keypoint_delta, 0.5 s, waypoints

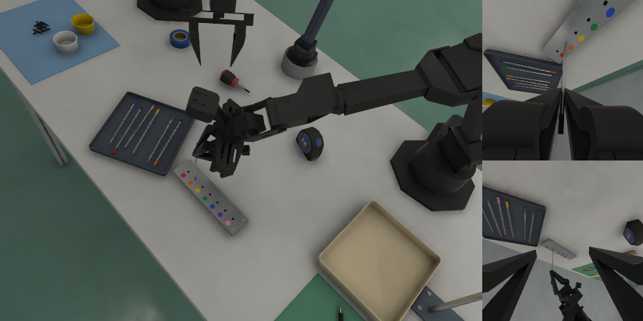R 18 544 603, 5 82 -58, 100 1 10, 66. L -9 589 384, -62 78 9, -13 1 -99, 3. Camera 713, 11 84 53, 99 -14 0

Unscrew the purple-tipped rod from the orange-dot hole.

R500501500 L490500549533500408507500393
